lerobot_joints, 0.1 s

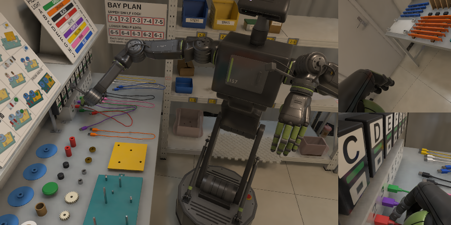R joints 69 75 -104 62 -125 82 -7, 303 -756 45, 15 -53 -83, -94 -34 4, 0, tips 14 39 123, 16 57 126, 7 43 66, -9 41 59, -21 40 53. L joints 103 48 -70 115 76 -98 63, 460 178 372, 0 0 -100, -100 0 0, 96, tips 15 12 123, 21 -106 124, 4 -106 125, -13 -107 122, -28 -104 102. Torso joints 456. Base. Camera 1153 124 889, -73 -32 -60, -44 90 6
{"right_j1.pos": 68.5, "right_j2.pos": 74.5, "right_j3.pos": -104.3, "right_j4.pos": 62.0, "right_j5.pos": -124.5, "right_j6.pos": 82.2, "right_j7.pos": -6.5, "right_grip.pos": 0, "right_thumb_x.pos": 13.6, "right_thumb_y.pos": 39.4, "right_thumb_z.pos": 123.0, "right_index_x.pos": 15.9, "right_index_y.pos": 56.7, "right_index_z.pos": 125.8, "right_middle_x.pos": 6.8, "right_middle_y.pos": 43.4, "right_middle_z.pos": 66.3, "right_ring_x.pos": -9.4, "right_ring_y.pos": 40.7, "right_ring_z.pos": 59.0, "right_little_x.pos": -21.2, "right_little_y.pos": 40.0, "right_little_z.pos": 53.1, "left_j1.pos": 102.9, "left_j2.pos": 48.4, "left_j3.pos": -70.2, "left_j4.pos": 115.3, "left_j5.pos": 76.3, "left_j6.pos": -97.8, "left_j7.pos": 63.2, "left_grip.pos": 100, "left_thumb_x.pos": 15.1, "left_thumb_y.pos": 12.0, "left_thumb_z.pos": 123.1, "left_index_x.pos": 21.1, "left_index_y.pos": -105.6, "left_index_z.pos": 124.2, "left_middle_x.pos": 4.0, "left_middle_y.pos": -106.2, "left_middle_z.pos": 125.3, "left_ring_x.pos": -12.5, "left_ring_y.pos": -106.9, "left_ring_z.pos": 121.5, "left_little_x.pos": -28.1, "left_little_y.pos": -104.4, "left_little_z.pos": 102.2, "t1.pos": 456.0, "forward.pos": 0.0, "left.pos": 0.0, "turn_left.pos": 0.0}

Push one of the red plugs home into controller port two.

{"right_j1.pos": 68.6, "right_j2.pos": 75.6, "right_j3.pos": -104.3, "right_j4.pos": 63.7, "right_j5.pos": -125.3, "right_j6.pos": 82.1, "right_j7.pos": -5.9, "right_grip.pos": 11, "right_thumb_x.pos": 14.6, "right_thumb_y.pos": 27.4, "right_thumb_z.pos": 124.0, "right_index_x.pos": 14.9, "right_index_y.pos": 65.8, "right_index_z.pos": 124.8, "right_middle_x.pos": 5.8, "right_middle_y.pos": 43.4, "right_middle_z.pos": 73.3, "right_ring_x.pos": -9.5, "right_ring_y.pos": 40.1, "right_ring_z.pos": 65.3, "right_little_x.pos": -21.4, "right_little_y.pos": 39.7, "right_little_z.pos": 56.9, "left_j1.pos": 102.9, "left_j2.pos": 48.5, "left_j3.pos": -70.2, "left_j4.pos": 115.3, "left_j5.pos": 76.3, "left_j6.pos": -97.8, "left_j7.pos": 63.2, "left_grip.pos": 100, "left_thumb_x.pos": 15.1, "left_thumb_y.pos": 12.0, "left_thumb_z.pos": 123.1, "left_index_x.pos": 21.1, "left_index_y.pos": -105.6, "left_index_z.pos": 124.2, "left_middle_x.pos": 4.0, "left_middle_y.pos": -106.2, "left_middle_z.pos": 125.3, "left_ring_x.pos": -12.5, "left_ring_y.pos": -106.9, "left_ring_z.pos": 121.5, "left_little_x.pos": -28.1, "left_little_y.pos": -104.4, "left_little_z.pos": 102.2, "t1.pos": 456.0, "forward.pos": 0.2, "left.pos": -0.2, "turn_left.pos": 0.0}
